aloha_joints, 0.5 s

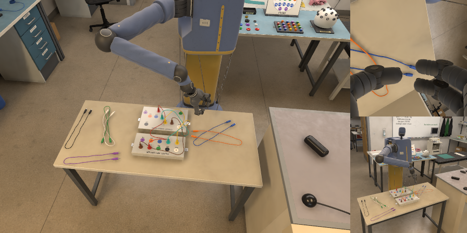R joints 92 45 -107 120 -51 11 18, 593 -51 154, -17 48 -86, -81 43 40, 17, tips 0 -21 158, 15 19 160, -15 19 160. Torso joints 730. Base. Camera 1591 -227 1249, -64 -1 -77, -1 100 0
[1.605, 0.779, -1.869, 2.093, -0.883, 0.190, 0.307, 0.11, 0.000, -0.021, 0.158, 0.015, 0.019, 0.160, -0.015, 0.019, 0.160, 0.730, 0.000, 0.000, 0.000]

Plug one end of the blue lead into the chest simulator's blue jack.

[1.637, 0.436, -1.849, 2.046, -1.109, 0.021, -0.174, 0.11, 0.000, -0.021, 0.159, 0.015, 0.019, 0.160, -0.015, 0.019, 0.160, 0.729, 0.000, 0.000, 0.000]
